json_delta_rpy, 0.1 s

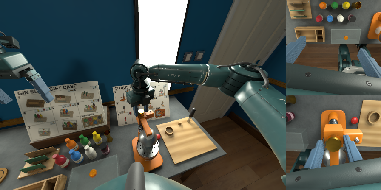R 431 -14 281, 1 0 -100, 48 -88 1, 42. L 349 320 443, 1 0 -100, 0 -100 0, 110. Base. Camera 116 -5 617, 80 -4 -60, -6 -100 0

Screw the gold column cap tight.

{"right": {"grip": 0.02}}
